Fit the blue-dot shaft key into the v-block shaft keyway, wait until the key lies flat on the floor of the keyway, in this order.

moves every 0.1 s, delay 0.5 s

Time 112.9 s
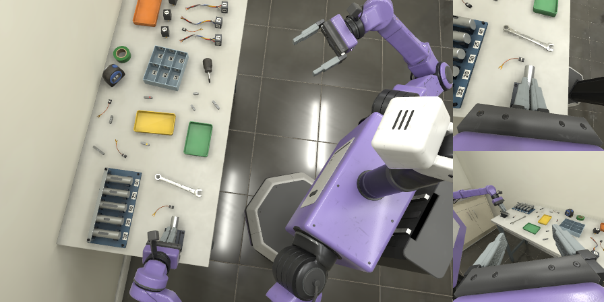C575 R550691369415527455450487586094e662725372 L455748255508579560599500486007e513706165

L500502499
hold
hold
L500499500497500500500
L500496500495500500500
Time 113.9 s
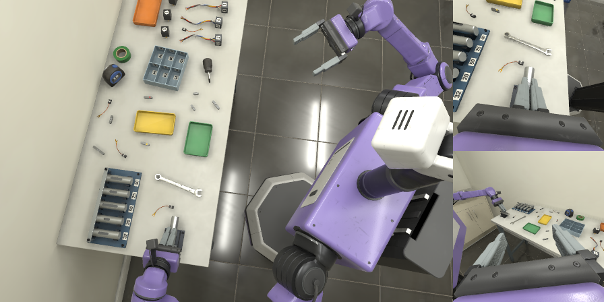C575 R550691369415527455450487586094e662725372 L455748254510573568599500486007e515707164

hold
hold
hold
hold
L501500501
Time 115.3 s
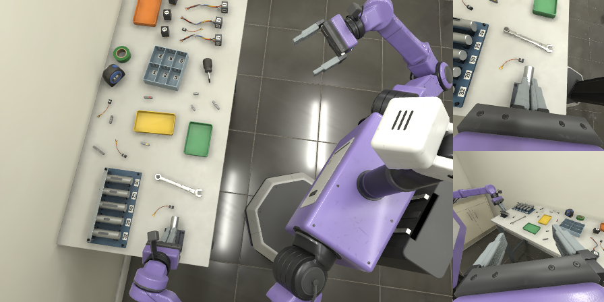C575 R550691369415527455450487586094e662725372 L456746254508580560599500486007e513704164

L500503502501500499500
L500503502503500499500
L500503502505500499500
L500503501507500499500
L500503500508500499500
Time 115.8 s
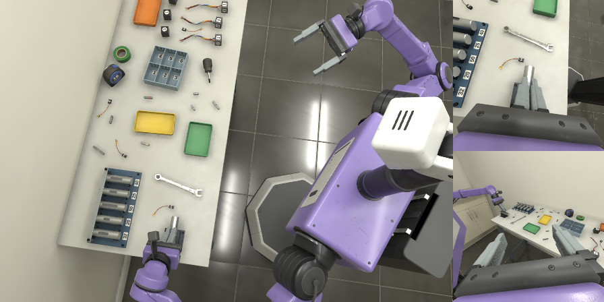C575 R550691369415527455450487586094e662725372 L456747254508580560599500486007e513704164

L500504499507500499500
L500505499505500499500
hold
hold
hold
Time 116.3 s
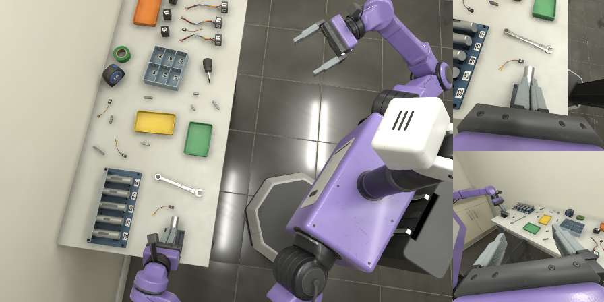C575 R550691369415527455450487586094e662725372 L456747255509576565599500486007e514706164

L500504500
L500503500
hold
hold
hold
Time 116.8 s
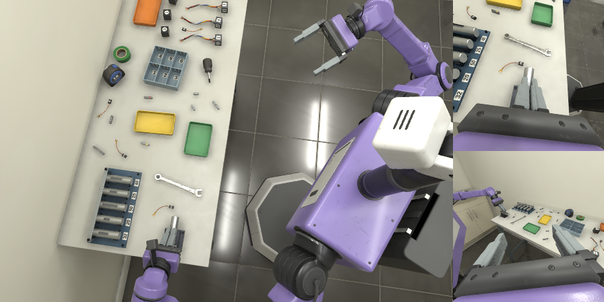C575 R550691369415526455450487586094e662725372 L456747254509571569599501486007e516707164

L499503500
hold
hold
L499504500
hold
L500505500
hold
hold
L500500500
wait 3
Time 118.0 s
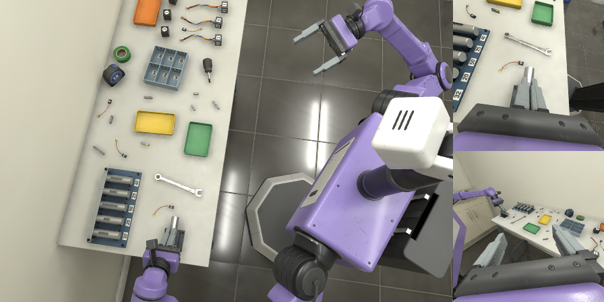C575 R550691369415527455450487586094e662725372 L455748254510572569599500486007e516707164

L500500500500500500517
hold
hold
hold
hold
hold
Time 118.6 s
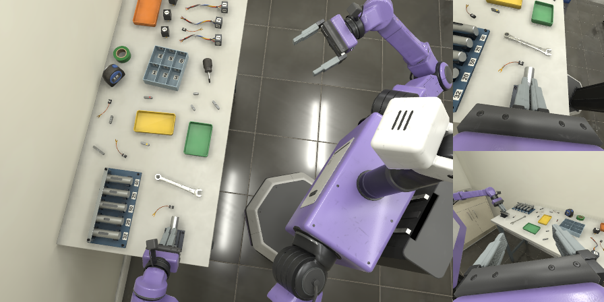C575 R550691369415527455450487586094e662725372 L455748254510572569599500486008e515707164

L500501500
L500495496
L499488490
L502477481
L507469472500500500536
L516467464
L523469460
L526474461
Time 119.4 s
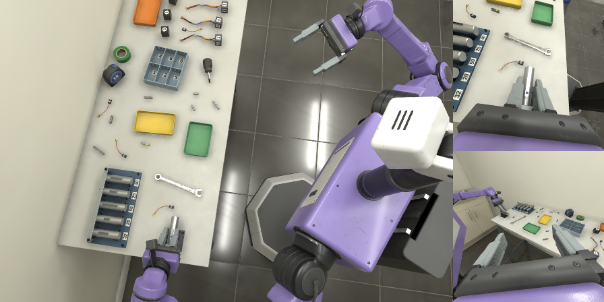C575 R550691369415527455450487586094e662725372 L455747253510572569599500486024e516707163

L525479465
L520484473
L514490481
L508494489
hold
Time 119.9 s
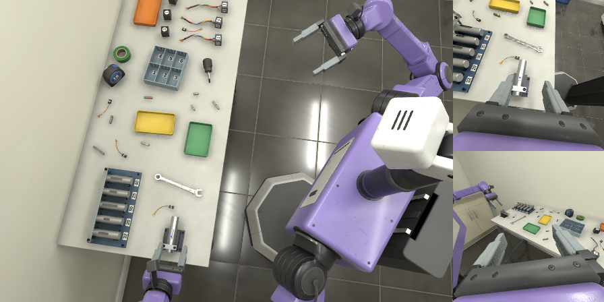C575 R550691369415527455450487586094e662725372 L462734239509572569599501487060e529710161

hold
hold
hold
hold
hold
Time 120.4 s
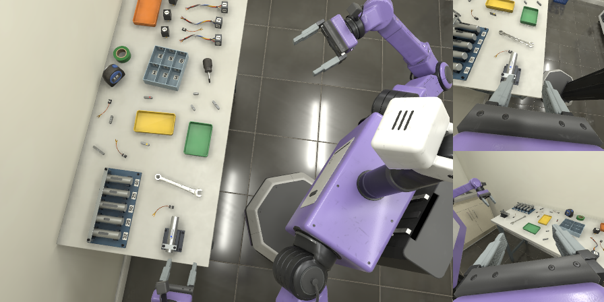C575 R550691369415527455450487586094e662725372 L467730231509572569599500486060e537711160

hold
hold
hold
hold
hold
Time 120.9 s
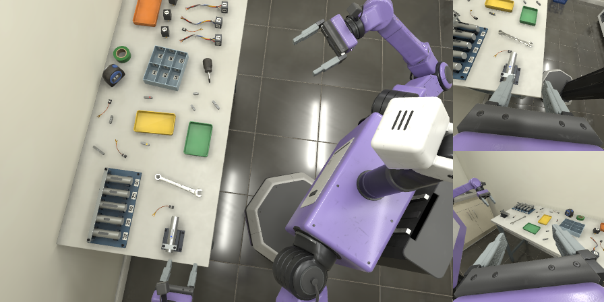C575 R550691369415527455450487586094e662725372 L467730231510572569599500486060e536711160

hold
hold
hold
hold
hold
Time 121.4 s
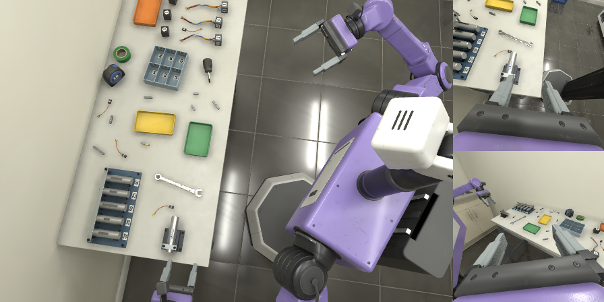C575 R550691369415527455450487586094e662725372 L467730231510572569599500486060e536711160

hold
hold
hold
hold
hold
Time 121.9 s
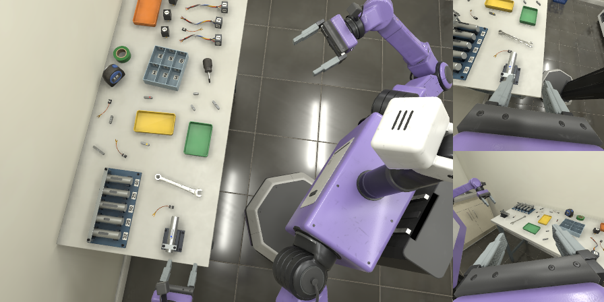C575 R550691369415527455450487586094e662725372 L467730231510572569599500486060e536711160

hold
hold
hold
hold
hold
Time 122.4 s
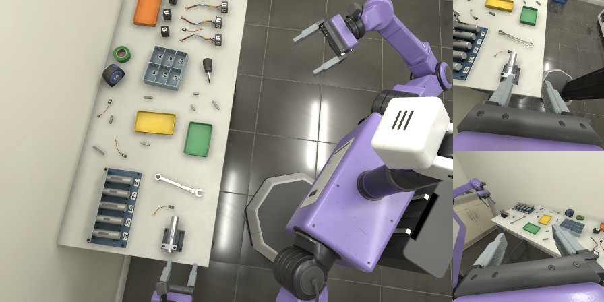C575 R550691369415527455450487586094e662725372 L467730231510572569599500486060e536711160

hold
hold
hold
hold
hold
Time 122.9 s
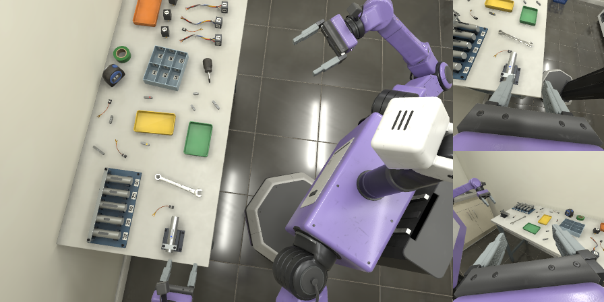C575 R550691369415527455450487586094e662725372 L467730231510572569599500486060e536711160

done
